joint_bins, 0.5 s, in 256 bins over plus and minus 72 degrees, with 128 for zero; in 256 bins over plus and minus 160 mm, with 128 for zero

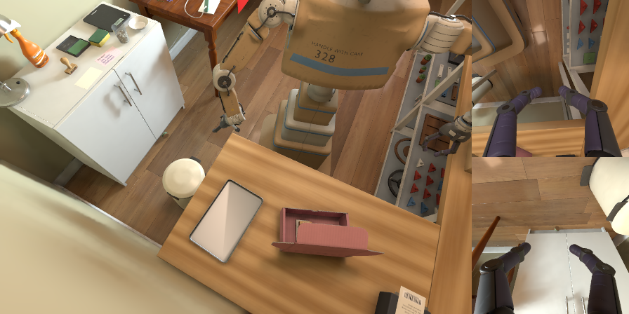R joints 37 37 -111 65 -53 -38 152, 127 -493 513, -21 -52 -83, 93 -37 0, 64, tips 0 -41 146, 0 40 147. L joints 108 95 -113 130 -74 -9 14, 265 453 827, 19 -7 -98, 34 94 0, 27, tips 0 22 146, 0 -22 146. Torso joints 445. Base. Camera 871 -222 1723, -42 -10 -90, -21 98 -1

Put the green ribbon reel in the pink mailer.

128 128 128 128 128 128 128 130 128 128 128 128 128 128 128 128 128 128 128 128 128 56 128 128 128 128 128 128 128 120 46 125
